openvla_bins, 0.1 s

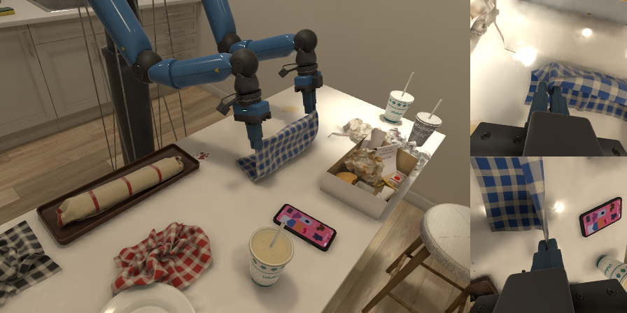R 61 -36 867, 18 90 41, 71 17 -68, 3. L 261 -163 1054, 17 90 40, -67 41 -62, 9. Base. Camera 1560, 9 -77 -63

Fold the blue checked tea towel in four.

125 128 131 130 127 130 10 124 128 132 130 127 130 20 128 128 128
